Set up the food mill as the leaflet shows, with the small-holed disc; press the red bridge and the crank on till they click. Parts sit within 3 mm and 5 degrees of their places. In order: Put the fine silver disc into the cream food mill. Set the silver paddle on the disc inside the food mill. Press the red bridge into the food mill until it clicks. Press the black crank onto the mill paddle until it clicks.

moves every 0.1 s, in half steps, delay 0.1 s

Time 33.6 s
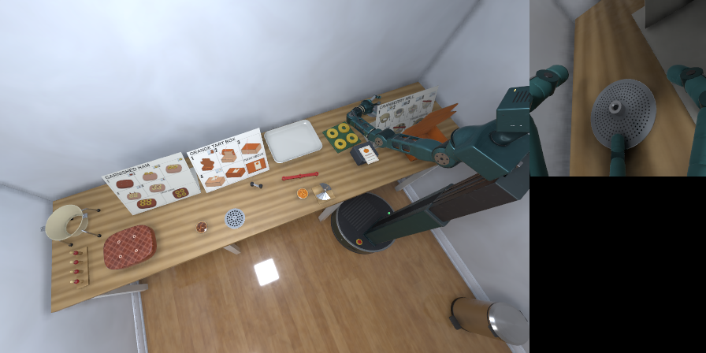C566 R682807512581547536482577439118t500432652i559534653m444532653e663771427

R490504498497500503500m495503499
R487502498497498503500
R485502498497498505500m492504499
R482504497497498505500
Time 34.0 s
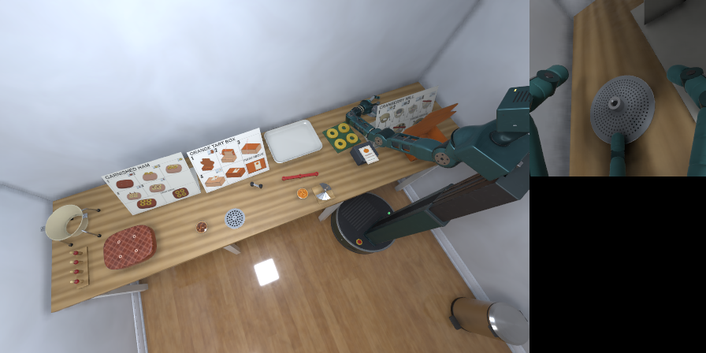C566 R680808512580549536481576438117t500432653i559534653m445532653e662771427

R476504497495498507500m492505498
R470504497495498507500m491505498
R462502496495498510500m495503499
R459504496494498511500m495503499
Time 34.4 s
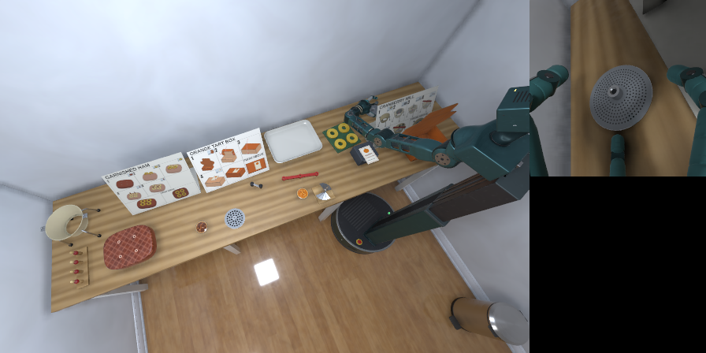C566 R674808511577554535478574436120t500432653i559534653m442534652e660770426

R462504496494498511500
R469504495494498511500
R482504497m494503499
hold
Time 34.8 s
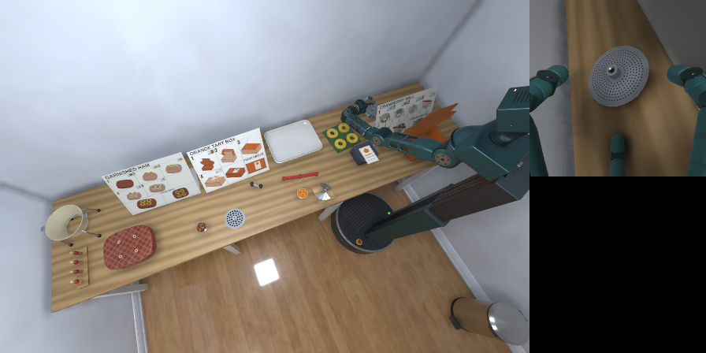C566 R667809510572561534473569433120t500432653i559534653m442534652e657768426

hold
hold
R494480500497500503500m494504499
R488456495495500507500
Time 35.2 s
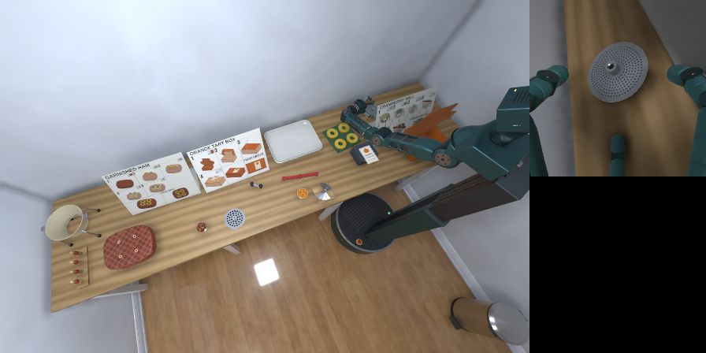C566 R667808510571562534473569433120t500432653i559534653m441534652e657769426

R470440481493498514500m499500500
R454436466493498522500m503498501
R448434455494496527500m504498501
R448434453495492528500
